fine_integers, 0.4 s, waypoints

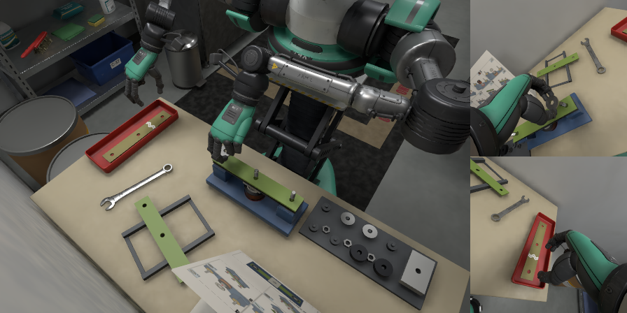R 401 -338 953, 0 1 -100, 98 -20 0, 54, tips 14 12 125, 23 81 125, 7 82 125, -10 40 66, -22 39 59. L 450 -7 988, 0 0 -100, -100 1 0, 24, tips 15 -26 124, 24 -67 125, 6 -64 125, -10 -43 56, -22 -42 51. Base. Camera 772 282 1542, -46 -38 -80, -60 80 -3
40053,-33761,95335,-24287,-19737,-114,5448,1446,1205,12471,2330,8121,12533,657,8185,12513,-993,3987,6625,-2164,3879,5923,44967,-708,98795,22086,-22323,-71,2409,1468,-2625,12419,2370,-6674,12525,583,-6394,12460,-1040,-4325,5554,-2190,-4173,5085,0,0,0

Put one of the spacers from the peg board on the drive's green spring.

40070,-33796,95299,-24287,-19735,-121,5481,1453,1215,12473,2323,8079,12529,652,8222,12526,-997,4006,6560,-2115,3911,5932,44740,-1159,98532,22086,-22327,-53,926,1666,-4198,12027,2261,-5722,12260,577,-5885,12274,-1016,-4283,5568,-2138,-4143,5116,21,-9,-2
